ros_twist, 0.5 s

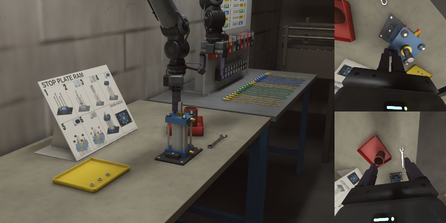R 304 -311 255, 0 0 -100, -100 0 0, 76. L 333 -32 167, 0 0 -100, -39 92 0, 12. Base. Camera -311 1336 564, 43 -86 -26, -89 -45 1

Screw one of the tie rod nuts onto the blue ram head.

right_twist: {linear: {x: 0.000, y: 0.000, z: 0.000}, angular: {x: 0.00, y: 0.00, z: 0.00}}
right_gripper: {position: 0.076}
left_twist: {linear: {x: 0.000, y: 0.000, z: 0.000}, angular: {x: 0.01, y: -0.01, z: -0.28}}
left_gripper: {position: 0.023}
cmd_vel: {linear: {x: 0.000, y: 0.000}, angular: {z: 0.000}}
